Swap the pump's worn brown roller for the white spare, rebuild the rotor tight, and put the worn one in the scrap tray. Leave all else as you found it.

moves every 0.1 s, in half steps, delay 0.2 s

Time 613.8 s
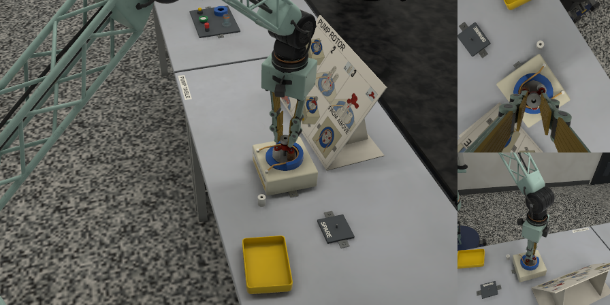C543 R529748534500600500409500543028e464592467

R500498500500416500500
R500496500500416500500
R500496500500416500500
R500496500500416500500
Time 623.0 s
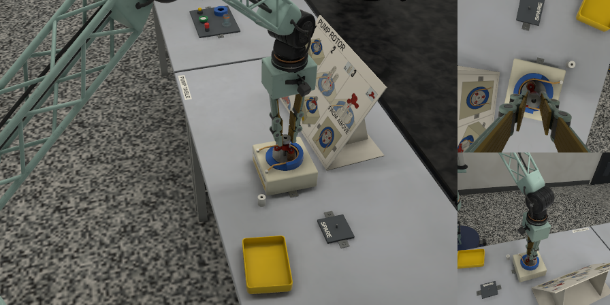C543 R529748534500600500408500461028e463592467

R500498500500416500500
R500498500500416500500
R500498500500416500500
R500498500500416500500
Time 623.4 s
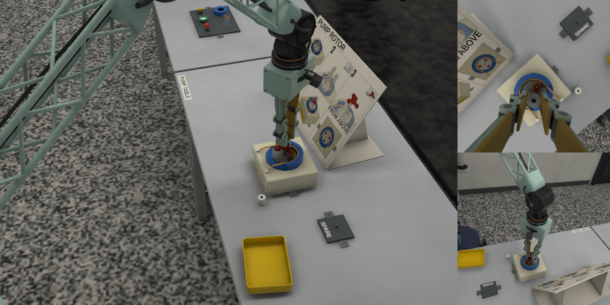C543 R529747534500600500448500415028e463592467

R500500500500432500500
R500500500500466500500
hold
R500500500500500500500
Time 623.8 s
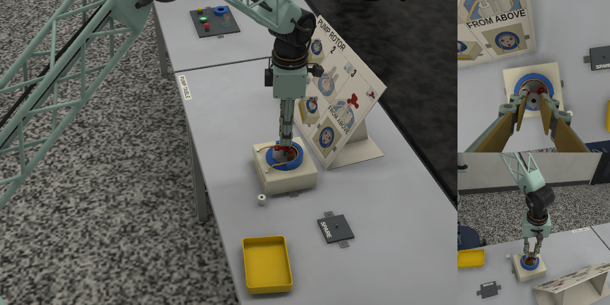C543 R529747534500600500499500400028e463592467

hold
R498492501
R497476502
R487464516
R469464540
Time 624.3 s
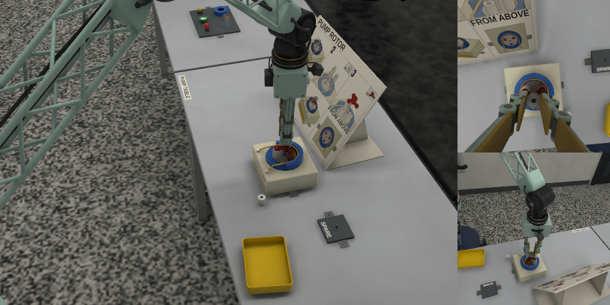C543 R529746534500600500499500400028e463591467

R451476567
R437488589
R432508595
R436532590
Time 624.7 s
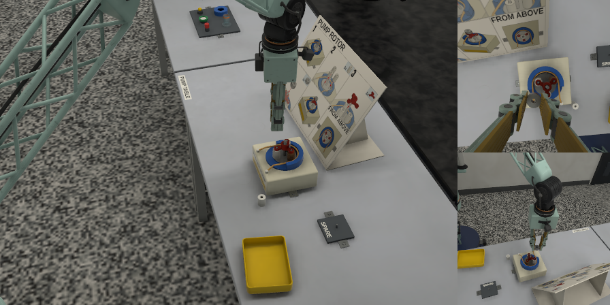C543 R522740544500600500499500400028e458589469

R446562573
R461592556
R474612537
R486620522
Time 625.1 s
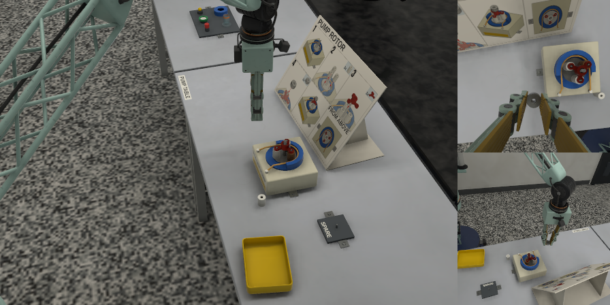C543 R509748562500600498499498400028e451598482

R494606509
R498584501
R501558497
R502538496
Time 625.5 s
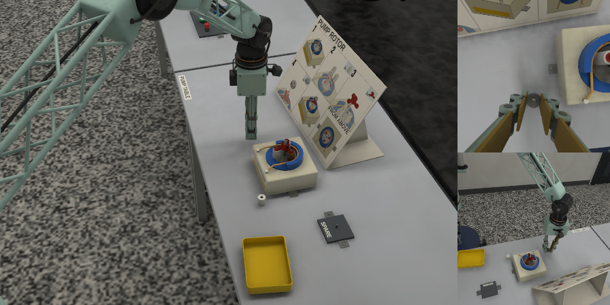C543 R507771566499600499499499400028e453613490

R503522498
R502510499
hold
hold
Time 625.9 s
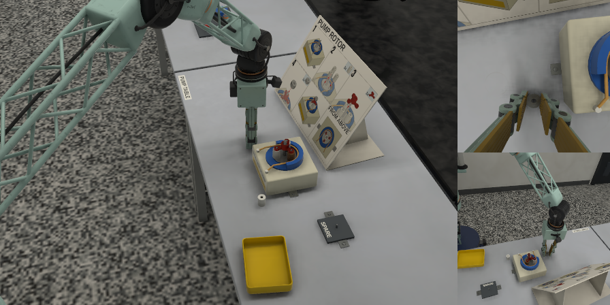C543 R507778566500600500499500400028e454618491

R500504500500500500516
hold
hold
hold
hold
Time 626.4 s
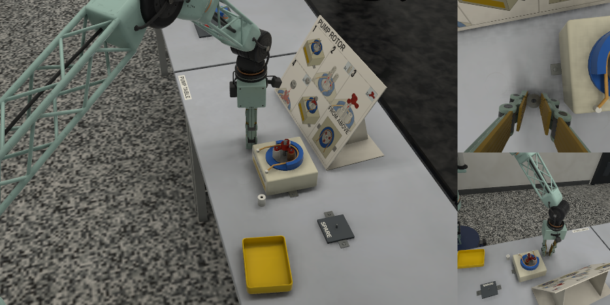C543 R507778566500600500499500400036e454618491

hold
R500488500
R500458500
R501422497500506500500
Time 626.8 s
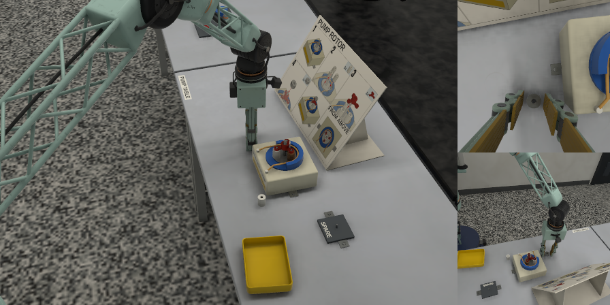C543 R507779566500600500499500400044e454618491

R504392495500520500500
R511380485498532501500
R521378471497540502500
R535394452497544502500
